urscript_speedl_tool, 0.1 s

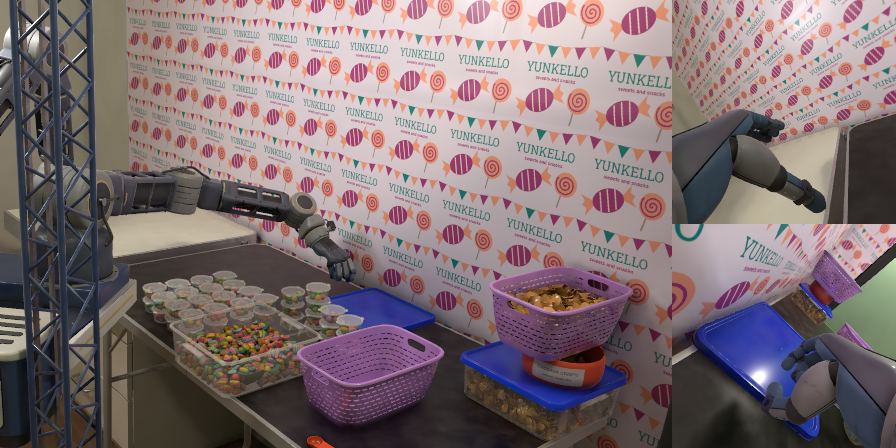R 61 644 1755, 25 97 -6, 63 -21 -75, 12, tips 14 22 90, 14 57 91, 5 37 63, -8 34 55. L -505 492 1880, 52 75 40, -18 56 -81, 81, tips 13 11 103, 18 -89 104, 3 -89 105, -11 -90 102. Camera 688, 2 27 96, 100 -7 0

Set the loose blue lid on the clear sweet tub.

speedl(in_tool([-0.004, 0.003, 0.006, 0.00, 0.00, 0.00]), a=5) # right
rq_move(216) # right
set_thumb([0.000, 0.000, 0.000]) # right
set_index([0.000, 0.000, 0.000]) # right
set_middle([0.000, 0.000, 0.000]) # right
set_ring([0.000, 0.000, 0.000]) # right
speedl(in_tool([0.001, 0.000, 0.000, 0.00, 0.00, 0.00]), a=5) # left
rq_move(0) # left
set_thumb([0.000, 0.000, 0.000]) # left
set_index([0.000, 0.000, 0.000]) # left
set_middle([0.000, 0.000, 0.000]) # left
set_ring([0.000, 0.000, 0.000]) # left
